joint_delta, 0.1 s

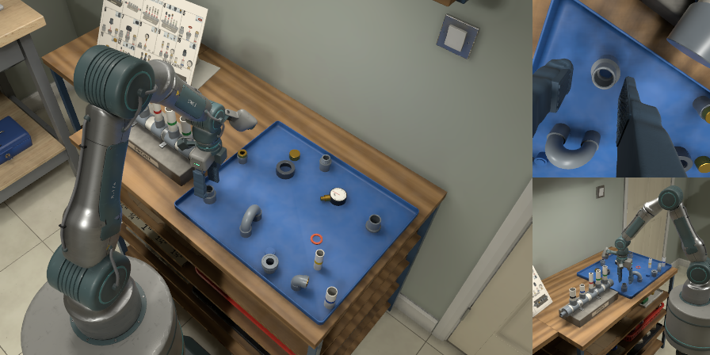R joints -12 24 121 0 35 89, 469 93 73, 0 0 -100, 97 24 0, 52. Torso joints 96. Base. Camera -138 -607 1209, 48 40 -78, 65 -76 1

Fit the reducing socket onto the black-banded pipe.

R500508502500490499500 B500500500
